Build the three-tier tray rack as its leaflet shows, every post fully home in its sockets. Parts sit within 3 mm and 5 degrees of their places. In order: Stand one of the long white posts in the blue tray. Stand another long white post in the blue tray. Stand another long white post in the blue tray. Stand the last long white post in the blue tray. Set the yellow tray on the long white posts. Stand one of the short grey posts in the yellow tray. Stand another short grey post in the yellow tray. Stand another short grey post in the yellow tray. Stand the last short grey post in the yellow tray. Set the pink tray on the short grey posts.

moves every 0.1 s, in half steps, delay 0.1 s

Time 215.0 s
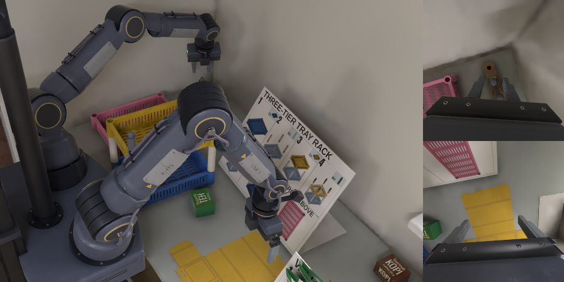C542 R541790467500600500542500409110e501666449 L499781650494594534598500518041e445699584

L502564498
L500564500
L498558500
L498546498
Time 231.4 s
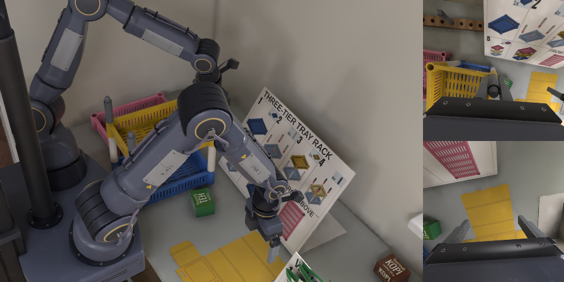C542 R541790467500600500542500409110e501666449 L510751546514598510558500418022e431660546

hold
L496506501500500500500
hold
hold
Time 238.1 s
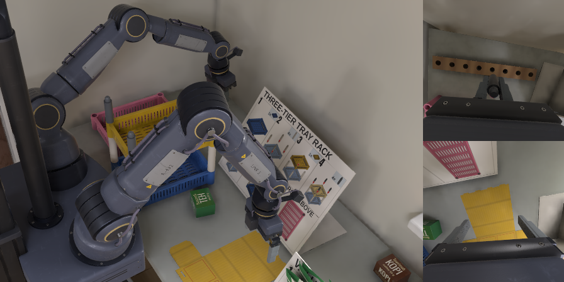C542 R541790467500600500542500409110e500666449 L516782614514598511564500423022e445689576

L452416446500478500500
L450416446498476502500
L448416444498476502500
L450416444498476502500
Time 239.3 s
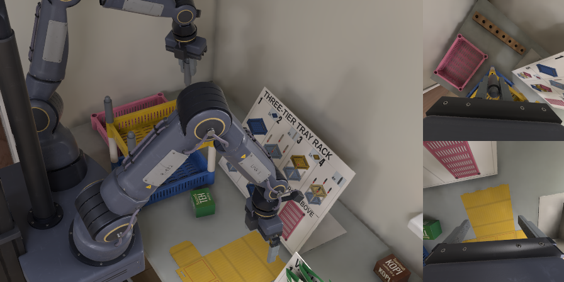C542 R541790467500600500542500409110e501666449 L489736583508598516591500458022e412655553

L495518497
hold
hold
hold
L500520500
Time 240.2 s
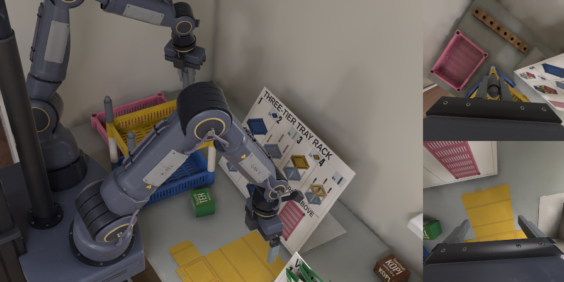C542 R541790467500600500542500409110e501666449 L489746583507598516591501458022e416657554

L498534500
L498522500
hold
hold
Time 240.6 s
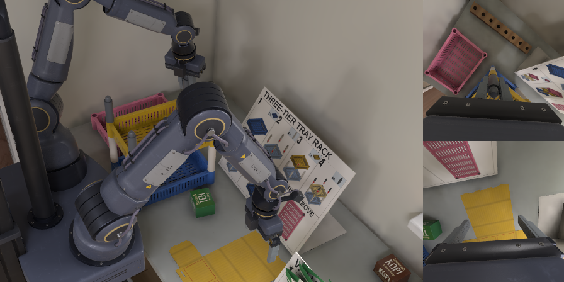C542 R541790467500600500542500409110e501666449 L489751583507598516591500458022e418657554

hold
L498506500500500500523
hold
hold
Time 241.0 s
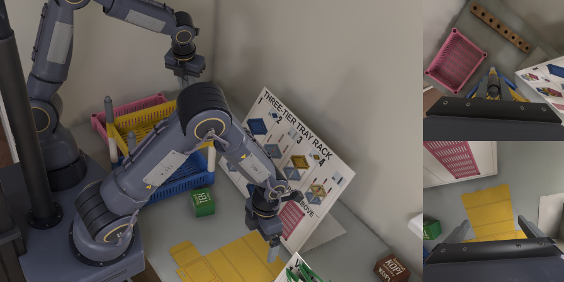C542 R541790467500600500542500409110e501666449 L489751583507598516591500458022e418657554

hold
hold
hold
hold
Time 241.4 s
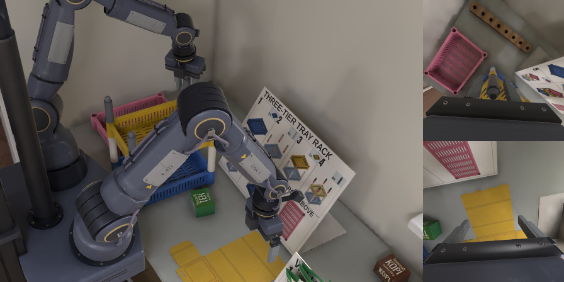C542 R541790467500600500542500409110e501666449 L489752583507598516591500458045e418658555

hold
L498498498
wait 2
L498470500
L499442504500498500500
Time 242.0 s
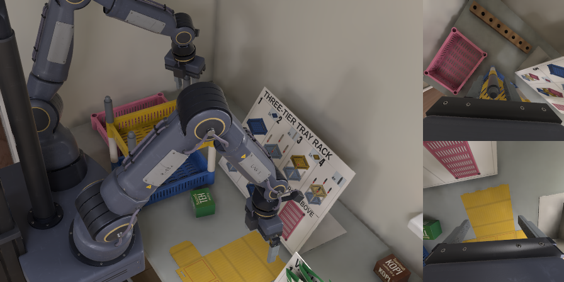C542 R541790467500600500542500409110e501666449 L489751583507598516591500458045e417657554

L501432520498496498500
L500444542498490500500
L499474569496478501500
L499504581494468501503
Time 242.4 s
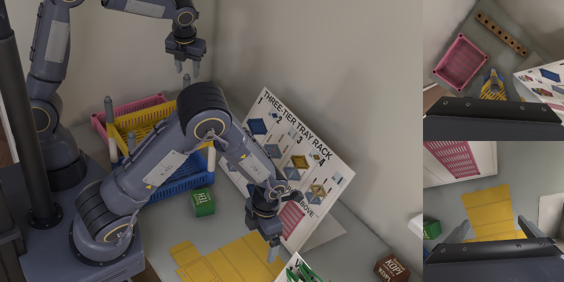C542 R541790467500600500542500409110e501666449 L489740591506599515594500465045e416657556

L495526585494464499500
L491536580494464499504
L486546575494462499500
L483556567494462499500
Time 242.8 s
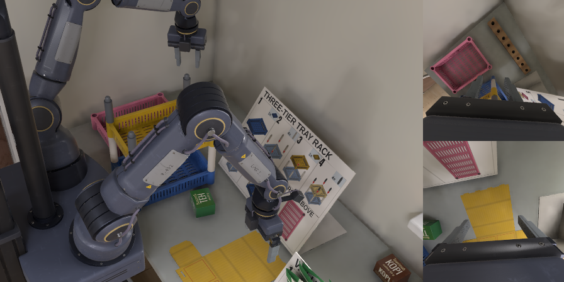C542 R541790467500600500542500409110e501666449 L488747608503599511600498491049e423663562

L479566555494464499500
L476572546494464499500
L474578532494462499500
L472582520494462499500
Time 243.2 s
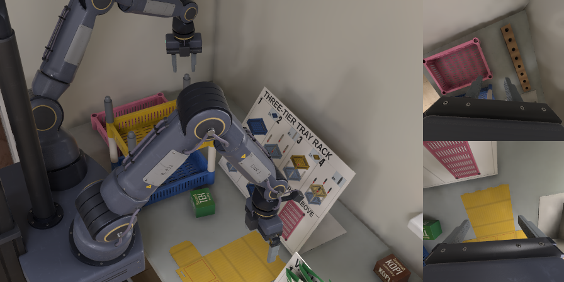C542 R541790467500600500542500409110e500666449 L484762618501600506598498518049e429669569

L471584506494464499500
L471586496494464499500
L474584487494464499500
L477580483494466501500
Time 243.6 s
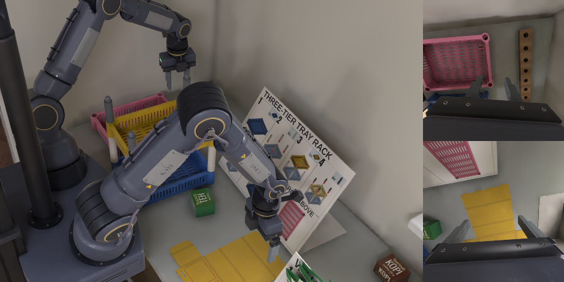C542 R541790467500600500542500409110e500666449 L478780618500600502590499543049e433675573

L486564486496478501500
L492550489
L497534494
L498526498
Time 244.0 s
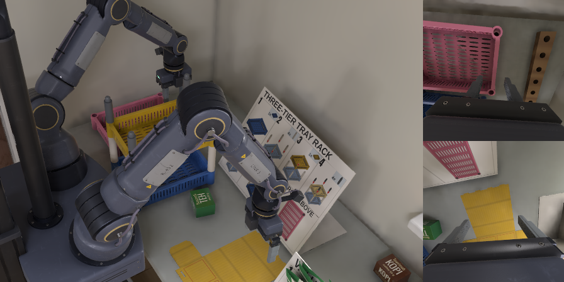C542 R541790467500600500542500409110e500666449 L476791616499600500585501552049e436679575

L498514500
hold
L500498498
hold
L500502500
L497518506
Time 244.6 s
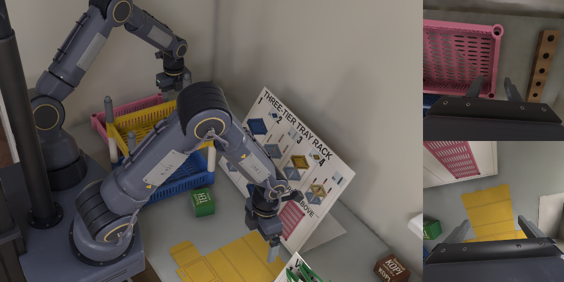C542 R541790467500600500542500409110e500666449 L476793616500600500586500552049e437680575

L494536513
L492546517
L492546515
L491542511
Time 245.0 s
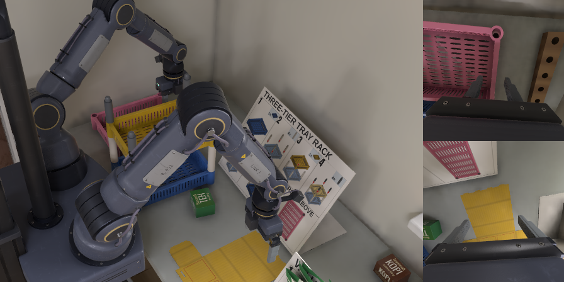C542 R541790467500600500542500409110e500666449 L476801618499600500586501552049e439686579

L493538509
L495522507
hold
L498498498
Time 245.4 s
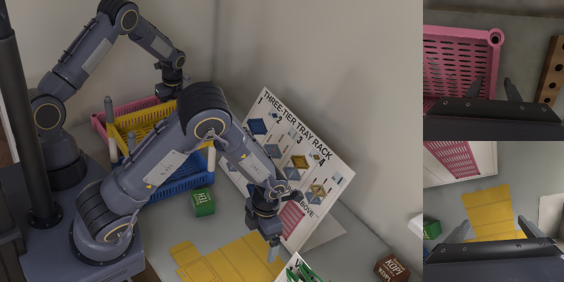C542 R541790467500600500542500409110e500666449 L475807620499600500586501552049e440690581

L498498498502500500460
L500498498500500500460
L500498498500500500460
L498500500500500500460
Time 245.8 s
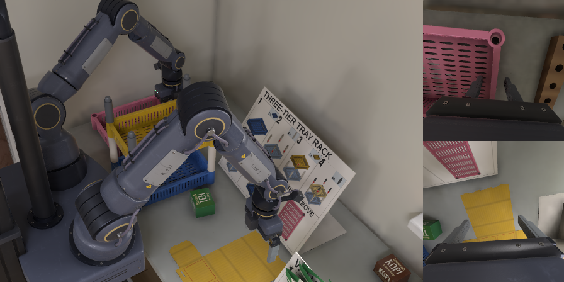C542 R541790467500600500542500409110e500666449 L475807620500600500586500552037e440690581

L498500500500500500470
hold
hold
hold
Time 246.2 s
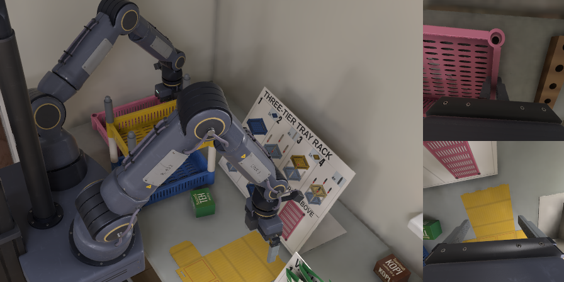C542 R541790467500600500542500409110e500666449 L475807620499600500585501552010e440690581

hold
hold
L500470498
L499440496
L501406492e469444478
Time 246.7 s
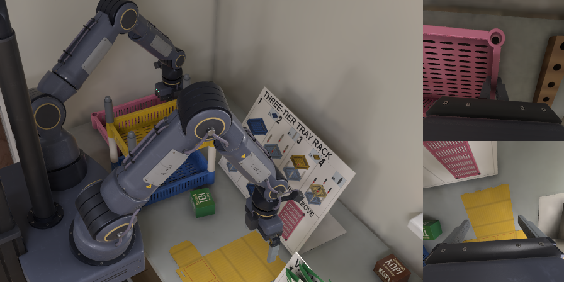C542 R541790467500600500542500409110e500666449 L475802620500600500586500552010e439686580

L500392488500500500500
L502382484
L502382482
L500382484
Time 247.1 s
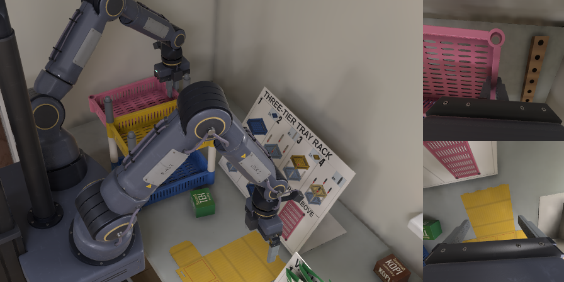C542 R541790467500600500542500409110e501666449 L475779617500600500585499552010e431673573

L500380488500502500500
L499384490
L497384490
L496382488498502502500
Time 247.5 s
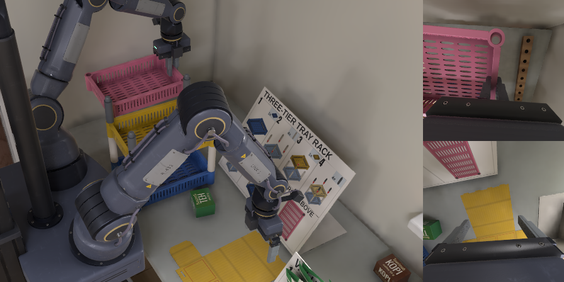C542 R541790467500600500542500409110e501666449 L475755615501600501586499551010e422664566

L498384486
L505388475
L511394460
L524412436
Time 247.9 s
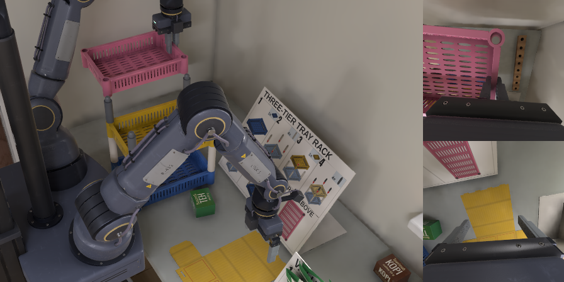C542 R541790467500600500542500409110e501666449 L476732610500600500586500550010e417659561

L533436419500502500500
L543460403
L547474397
L548488395
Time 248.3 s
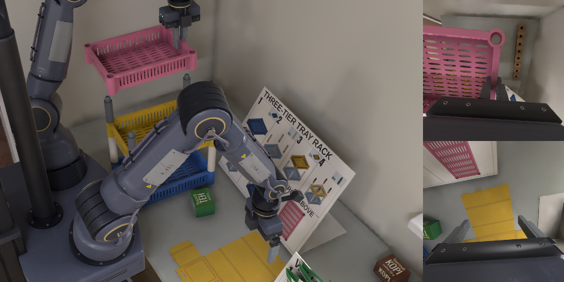C542 R541790467500600500542500409110e501666449 L485722592500600500587499550010e416656554

L549494397
L550500394
L547504401
L536508420500502500500
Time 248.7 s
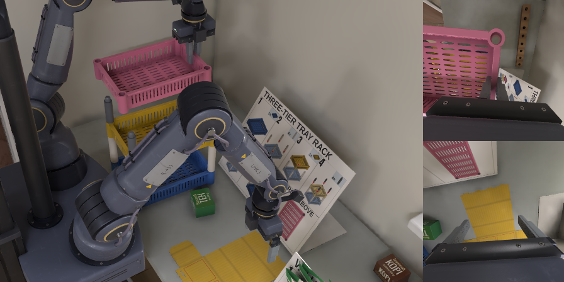C542 R541790467500600500542500409110e501666449 L496722570500600500587500550010e421656547

L523512446
L509518475
L501522490
L498516500
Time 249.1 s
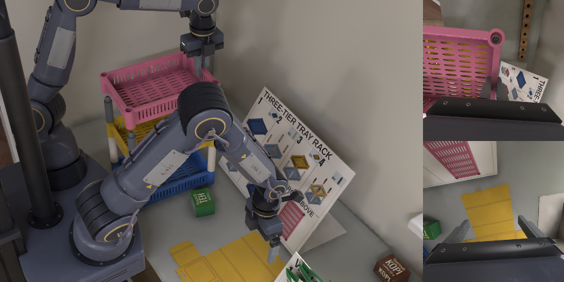C542 R541790467500600500542500409110e501666449 L499726563501600501587499549010e423656545

L498506500498500502500
hold
hold
hold
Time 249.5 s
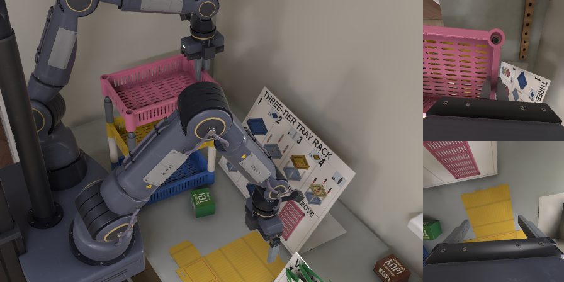C542 R541790467500600500542500409110e501666449 L499727563500600500587500549010e424656545

hold
L496498501
hold
L496498503
hold
L496498501
hold
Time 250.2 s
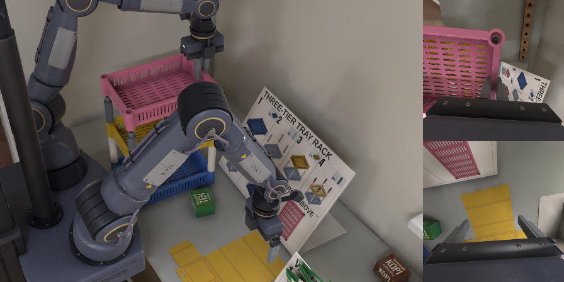C542 R541790467500600500542500409110e501666449 L499727564500600500587500549010e423656545

L498502498
L500512498498500502500
L500518500
L498520500498502502500
L498518498
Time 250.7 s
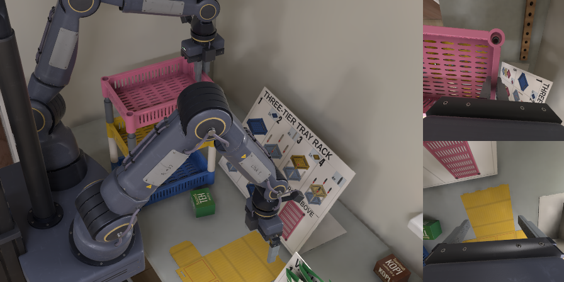C542 R541790467500600500542500409110e501666449 L499730564499600500587501549010e425657546

L498518498
L496518501
L496520501
L496516501
